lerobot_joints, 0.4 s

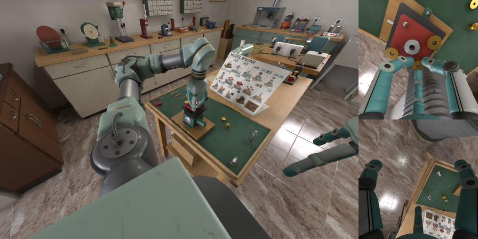R joints 111 14 -77 104 -110 127 140, 383 -3 292, 0 0 -100, 0 100 0, 142, tips 0 -82 147, 71 41 147, -71 41 147. L joints 92 78 -75 115 -131 132 -30, 376 428 171, 0 0 -100, 94 -34 0, 18, tips 0 16 146, 14 -10 147, -15 -8 146. Torso joints 281. Base. Head 59 45. Camera 67 72 539, 37 61 -70, 85 -52 0
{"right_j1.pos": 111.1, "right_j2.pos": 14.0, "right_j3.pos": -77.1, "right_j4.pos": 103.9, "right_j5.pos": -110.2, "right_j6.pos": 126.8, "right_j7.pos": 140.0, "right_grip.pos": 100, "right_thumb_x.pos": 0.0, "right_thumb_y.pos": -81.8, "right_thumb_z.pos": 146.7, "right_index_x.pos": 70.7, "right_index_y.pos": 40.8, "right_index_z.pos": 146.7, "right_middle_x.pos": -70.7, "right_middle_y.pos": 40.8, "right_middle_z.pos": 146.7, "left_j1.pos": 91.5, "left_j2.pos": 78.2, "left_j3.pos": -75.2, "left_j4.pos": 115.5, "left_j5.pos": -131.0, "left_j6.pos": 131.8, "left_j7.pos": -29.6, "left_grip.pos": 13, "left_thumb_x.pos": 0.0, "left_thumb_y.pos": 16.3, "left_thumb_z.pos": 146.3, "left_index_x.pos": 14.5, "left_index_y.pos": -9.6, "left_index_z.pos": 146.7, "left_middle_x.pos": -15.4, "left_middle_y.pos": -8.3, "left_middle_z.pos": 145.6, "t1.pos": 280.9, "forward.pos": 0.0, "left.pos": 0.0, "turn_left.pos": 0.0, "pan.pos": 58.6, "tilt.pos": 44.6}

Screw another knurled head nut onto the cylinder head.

{"right_j1.pos": 111.2, "right_j2.pos": 14.0, "right_j3.pos": -77.2, "right_j4.pos": 103.9, "right_j5.pos": -110.2, "right_j6.pos": 126.8, "right_j7.pos": 139.9, "right_grip.pos": 100, "right_thumb_x.pos": 0.0, "right_thumb_y.pos": -81.8, "right_thumb_z.pos": 146.7, "right_index_x.pos": 70.7, "right_index_y.pos": 40.8, "right_index_z.pos": 146.8, "right_middle_x.pos": -70.7, "right_middle_y.pos": 40.8, "right_middle_z.pos": 146.8, "left_j1.pos": 96.3, "left_j2.pos": 78.3, "left_j3.pos": -80.9, "left_j4.pos": 115.6, "left_j5.pos": -129.0, "left_j6.pos": 129.5, "left_j7.pos": -86.2, "left_grip.pos": 2, "left_thumb_x.pos": 0.0, "left_thumb_y.pos": 6.4, "left_thumb_z.pos": 141.8, "left_index_x.pos": 1.0, "left_index_y.pos": 0.5, "left_index_z.pos": 139.3, "left_middle_x.pos": -0.9, "left_middle_y.pos": -3.9, "left_middle_z.pos": 138.6, "t1.pos": 280.9, "forward.pos": 0.0, "left.pos": -0.1, "turn_left.pos": 0.0, "pan.pos": 58.5, "tilt.pos": 44.6}
